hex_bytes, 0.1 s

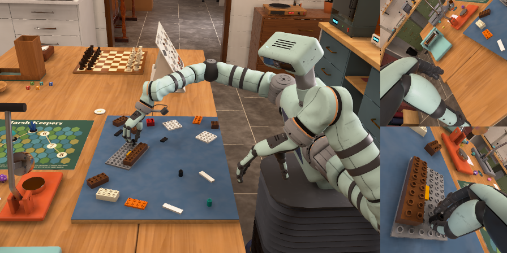R -192 724 1151, -3 100 -3, -77 -4 -63, 7, tips 13 29 104, 21 50 105, 5 47 105. L 173 472 621, 0 100 0, 100 0 4, 81, tips 13 10 103, 18 -89 104, 3 -90 105. Base. Camera 775, 2 50 87, 100 -3 0

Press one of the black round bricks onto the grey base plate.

7FD7FD80C800800800FFF800800800800800800800800800800800800800800800000800800800800800800800800800800800800
